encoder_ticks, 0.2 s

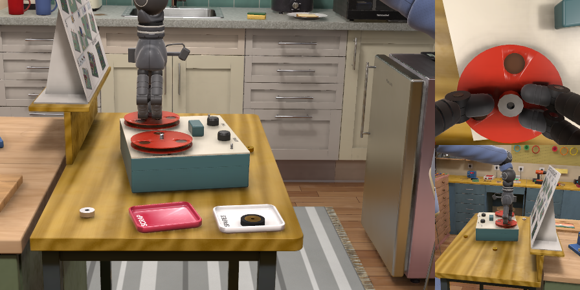R joints 118 24 -113 97 -76 24 58, 793 -84 99, 0 0 -100, -21 98 0, 27, tips 0 -26 158, 15 24 160, -15 24 160. Torso joints 549. Base. Camera 355 1443 512, 18 -94 -29, -98 -19 2
3392,2322,763,3149,1180,2319,2709,27,0,-26,158,15,24,160,-15,24,160,549,0,0,2048

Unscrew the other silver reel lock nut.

3372,2330,796,3147,1152,2303,2987,27,0,-26,158,15,24,160,-15,23,159,549,0,0,2048
